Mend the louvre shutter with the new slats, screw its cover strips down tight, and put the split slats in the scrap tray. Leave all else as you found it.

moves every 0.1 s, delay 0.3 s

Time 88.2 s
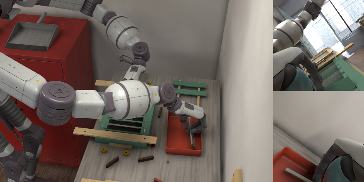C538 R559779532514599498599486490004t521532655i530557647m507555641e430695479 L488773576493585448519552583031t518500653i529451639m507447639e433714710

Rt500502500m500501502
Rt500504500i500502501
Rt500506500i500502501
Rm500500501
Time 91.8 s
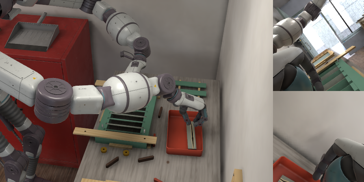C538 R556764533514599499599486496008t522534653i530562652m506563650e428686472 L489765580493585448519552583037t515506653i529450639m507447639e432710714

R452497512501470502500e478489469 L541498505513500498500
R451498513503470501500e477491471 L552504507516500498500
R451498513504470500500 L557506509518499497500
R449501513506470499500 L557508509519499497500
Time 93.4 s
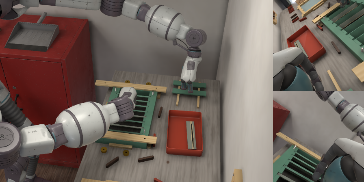C538 R487765552508592539517460590008t522534653i530562652m506563650e392709443 L558772595504598522519478596037t516506653i529450639m507447639e468690656

hold
L500501500
hold
R501502501 L501502501
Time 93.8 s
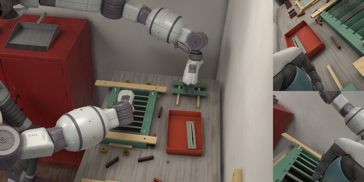C538 R486768553507591540516459590008t522534653i530562652m506563650e392710443 L558774595505597523518477595037t516506653i529450639m507447639e468691655

R501508505 L501510502500498500500
R502515510501499499500 L502518503500497500500
R503519513 L502522503
R504519513500500500500 L502519502500499500500
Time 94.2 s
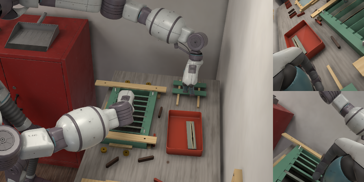C538 R486768553507591540516459590008t522534653i530562652m506563650e392711444 L559774596505597523518476595037t516506653i529450639m507447639e468691655

R503516512e507505509 L501514501
R501513511 L500511500
R501509507 L499509501
R500507506 L499507501
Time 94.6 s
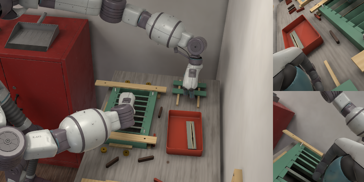C538 R487775558507591541515458590008t522534653i530562652m506563650e394716448 L559782597504597523515477596037t516506653i529450639m507447639e468695652

R500507504 L501505502
R500507504t501502501 L502503502
L501502501
hold
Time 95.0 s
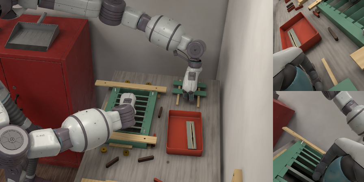C538 R487778560507591540515459590009t521534654i530562652m506563650e396716450 L559785597504597523515476596037t516506653i529450639m507447639e467697650

Rt501500500
Rt500498500
Rt500497499
hold
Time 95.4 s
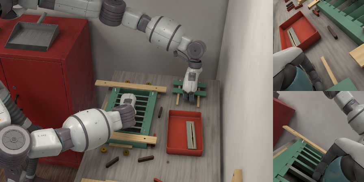C538 R488779561507591540515459590008t522534655i530562652m506563650e396717450 L559786597504597523515476596037t516506653i529450639m507447639e467697650

Rt501508499i500498499m501494496
Rt501506500
Rm501494496
Ri500499499m500496497
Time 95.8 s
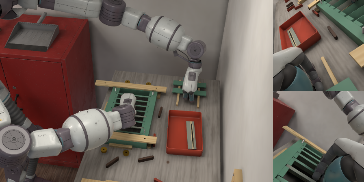C538 R487779562507591540515459590009t522533654i530562652m506563650e396717450 L559786598504597523515476596037t516506653i529450639m507447639e467697650

Ri500499499
Ri500499499m500496497
Ri500498498m500495496
hold
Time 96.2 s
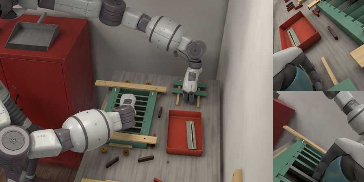C538 R487780561507591541515459590003t522536655i530560650m507558646e396717450 L559786597504597523515476596037t516506653i529450639m507447639e467697650

Ri500498499m501495496
Rt501506499i500498498
hold
hold
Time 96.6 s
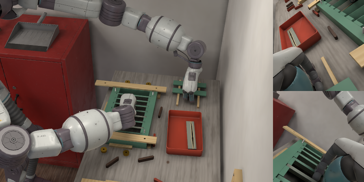C538 R487779561507591541515459590003t522534655i530558648m505557645e396717450 L559786597504597523515476596037t516506653i529450639m507447639e467697650

Lt501497500
Lt503486502
hold
Lt502486502
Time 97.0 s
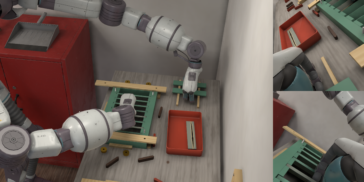C538 R487779561507591541515459590002t522534655i530556647m509557644e395717450 L559786597504597523515476596037t516506653i529450639m507447639e467697650

R500501500 Lt502486502m500501499
Lt502487501i500502499m501503498
Lm501504497
Lm500505496
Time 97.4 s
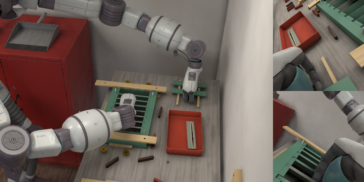C538 R487779561507591541515459590002t522534655i530556646m509557644e395717450 L559786598504597523515476596031t518499654i529449640m507446639e467697650

Lm501505496
hold
hold
R500499498 L500500500
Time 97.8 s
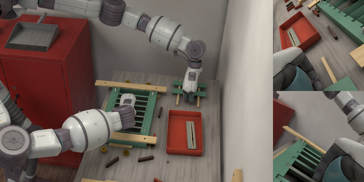C538 R487779561507591541515459590002t522534655i530556646m509557644e396717450 L559786597504597523516476596030t518498654i529448640m507447639e467697650

R500498497501500500500 L500498500
R499495495502500500500 L500496500
R499494494502500499500 L500495500
R499492493502500499500 L500493500
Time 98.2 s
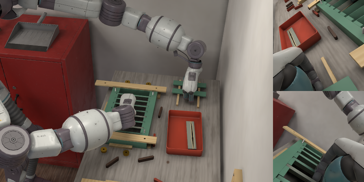C538 R487779561507591541515458590002t522534655i530556647m509557644e395717450 L559786597504597523516476596030t518498654i529449640m507447639e467697650

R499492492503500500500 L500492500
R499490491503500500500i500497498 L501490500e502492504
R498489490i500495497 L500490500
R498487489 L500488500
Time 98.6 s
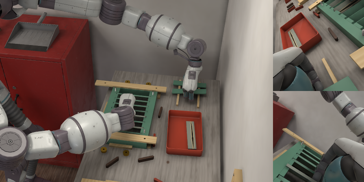C538 R487776558508589544515455588002t522534655i530556646m509557644e393718448 L559783597504597523515476596030t519498654i529448641m507448638e467696652

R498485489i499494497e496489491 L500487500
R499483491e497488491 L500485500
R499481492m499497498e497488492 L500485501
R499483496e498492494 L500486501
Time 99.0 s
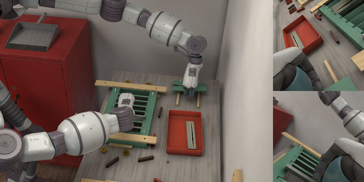C538 R486771554508589545514454588001t522534655i530555645m508556644e390716445 L559778597504597523516476596021t519491655i529450640m508450636e468693654

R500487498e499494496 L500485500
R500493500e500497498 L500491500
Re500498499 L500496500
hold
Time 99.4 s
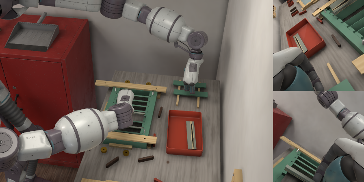C538 R486764552508589545515454588001t522533655i528553645m508555643e390712443 L559772597504597523515476596016t520487655i529451639m508451636e468690657

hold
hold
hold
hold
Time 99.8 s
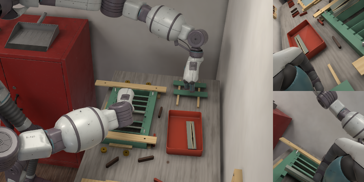C538 R486764552508589545515454588001t522533655i528553645m508555643e390712443 L559771597504597523515476596016t520487655i529451639m508451636e468689657

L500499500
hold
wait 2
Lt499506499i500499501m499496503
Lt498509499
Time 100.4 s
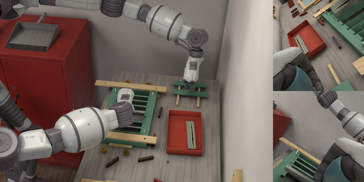C538 R486764552508589545514454588001t522533655i528553645m508555643e390712443 L559771598504597523515476596016t520487655i529451639m508451636e468689657

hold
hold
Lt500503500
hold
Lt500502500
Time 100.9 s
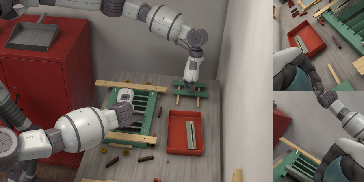C538 R486764552508589545514454588001t522533655i528553645m508555643e390712443 L559771598504597523515476596028t518496654i529450640m507447638e468689657

Lt500503500
hold
Lt499503500
Lt499503500
Lt499504500
Lt499505499
L500504499t499505499
L499511498t500503499
L498513498
hold
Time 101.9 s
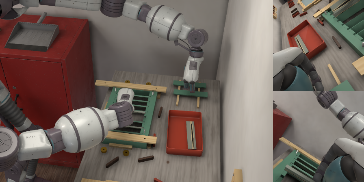C538 R486764552508589545514454588001t522533655i528553645m508555643e390712443 L559771597504597523515476596036t517505654i529450640m507447638e468689657

L500501500t500499500
hold
hold
L503510495500499501500
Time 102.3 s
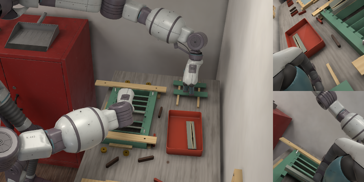C538 R486764552508589545514454588001t522533655i528553645m508555643e390711443 L559774597504597523515476596038t516507653i529450640m507447638e468691656

L505520491
L504525491
L503520497
L501514501
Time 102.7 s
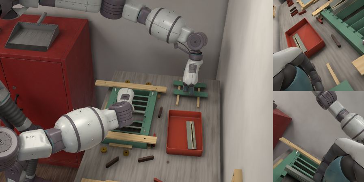C538 R486763552508589545514454588001t522533655i528553645m508555643e390712443 L560777596503597523515477596037t517506653i529450640m507447638e468693651

L499511503
L500507502
L501504501
L501502500
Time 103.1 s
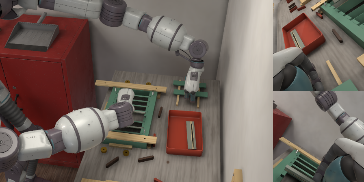C538 R486764552508589545514454588001t522533655i528553645m508555643e390712443 L560784595503597523515477596037t517506653i529450640m507447638e468697646

hold
hold
hold
Lt502493501
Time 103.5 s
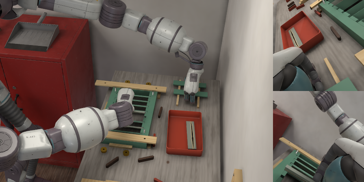C538 R486764552508589545514454588001t522533655i528553645m508555643e390712443 L561786595503597523515477596037t517506653i529450640m507447638e468697645

Lt502486502
Lt502486502
Lt502486502
Lt502486501i500502500m500501499
Li500503499m500503498
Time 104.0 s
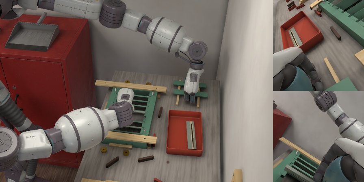C538 R486764552508589545514454588001t522533655i528553645m508555643e390712443 L561786595503597523515477596032t518500654i529449641m507447639e468697646

Lm500504497
Li500503499m500505496
hold
hold
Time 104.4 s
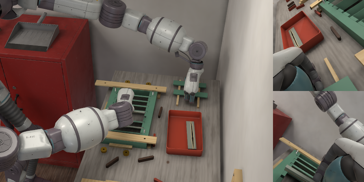C538 R486764552508589545514454588001t522533655i528553645m508555643e390712443 L561786595503597523515476596030t518498654i529448642m507446639e468697645

L500500500
L500498500
L500495500
L500493500
L500491500
L500490501e502491506
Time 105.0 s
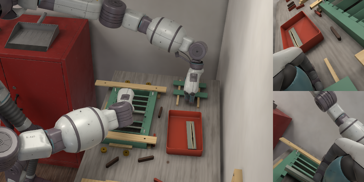C538 R486764552508589545514454588001t522533655i528553645m508555643e390712443 L560785595503597523515476596030t518498654i529448642m507447639e468697646

L500487501
L500485501
L500484500
L501482499
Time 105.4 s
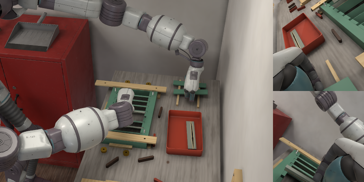C538 R486764552508589545514454588001t522533655i528553645m508555643e390711443 L560782595503597523515476596030t518498654i529448643m507447639e468694649

L500482500
L500483500
L500489501
hold
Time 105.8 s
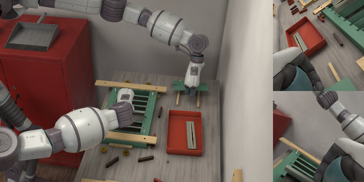C538 R486764552508589545514454588001t522533655i528553645m508555643e390712443 L561775595503597523515477596030t518498654i529448643m507447639e469690652

hold
hold
hold
R502500490 L494492496498500501500
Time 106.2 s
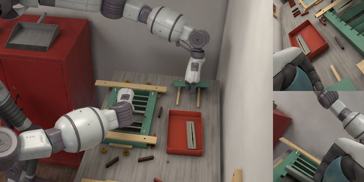C538 R486764552508589545514454588001t522533655i528553645m508555643e390712443 L560771595503597523515477596030t518498654i529448643m507447639e469689653

R504500479 L486485492496500501500
R506500464499501500500e491495491 L472484484491501502500
R507500455e491492490 L458490476487501504500e489506543
R510500446498500501500e491491490 L447494471483501506500e486512544
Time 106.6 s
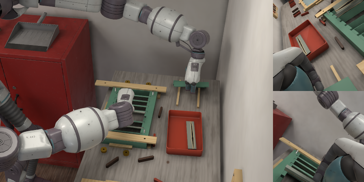C538 R486764550508589545514454588001t522533655i528553645m508555643e389712442 L559769594502598522515478596030t518498654i529448643m507447639e469689657

R511500443498500501500e492492492 L444494469482501506500
R511501445497500501500e494492493 L443495468481502506500
R509501451e496493494 L443495467481502506500
R507500461498500500500e498494496 L443494467481502506500
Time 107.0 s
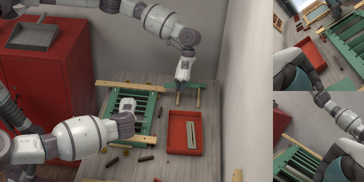C538 R490763531508590544515456588001t522533655i528553645m508555643e385708438 L542765583498600504517496598030t518498654i529448643m507447638e463692674

R505500473 L443495467481501506500
R503500487 L443495467481501506500
R501501496 L443496468481502506500e480531514
L444496468481502506500e480531510
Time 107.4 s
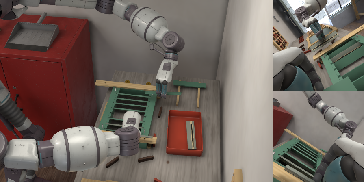C538 R493764512508591542515458589001t522533655i528553645m508555643e384706436 L519763569492598480519521596030t518498654i529448643m507447638e456701685

L447498469482501506500e480532507
L455504476485501505500
L466511485488501504500
L481518496492501502500
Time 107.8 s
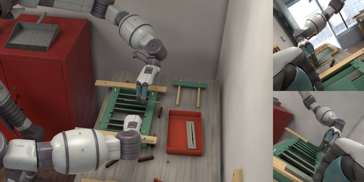C538 R494764510508591541515458589001t522533655i528553645m508555643e384706436 L496760555485589457519546587030t518498654i529448643m507447638e448713690

L492522503
L499515505499500501500
L500506502
hold
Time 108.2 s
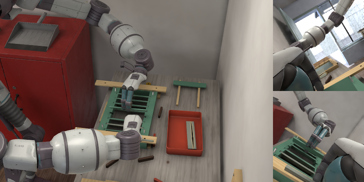C538 R493764510508591541515458589001t522533655i528553645m508555643e384706436 L484765549481581445518558579030t518498654i529448643m507447638e442723691

hold
hold
R506498503498504502500 L501505500500500499500
R513496506495509503500 L501509499499499498500e499502500
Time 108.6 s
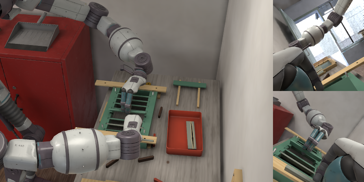C538 R493764510508591541515458589001t522533655i528553645m508555643e384706436 L484767550480581445517559579030t518498654i529448643m507447638e441724691

R522494510492515504500 L500510499
R529493512491520505500 L499507500
R534492515490524506500 L497504501
R537493516490526506500e525467504 L495502501
